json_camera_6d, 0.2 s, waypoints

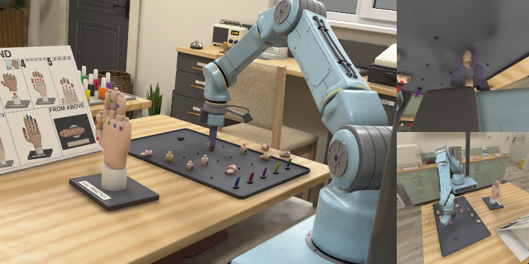R 40 29 1523, -10 96 26, -6 -27 96, 16. Base. Camera 466, 10 -96 -27
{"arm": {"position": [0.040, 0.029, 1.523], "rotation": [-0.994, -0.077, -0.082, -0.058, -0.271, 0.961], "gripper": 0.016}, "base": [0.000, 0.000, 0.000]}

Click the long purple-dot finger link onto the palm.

{"arm": {"position": [0.040, 0.020, 1.520], "rotation": [-0.994, -0.076, -0.082, -0.058, -0.270, 0.961], "gripper": 0.000}, "base": [0.000, 0.000, 0.000]}
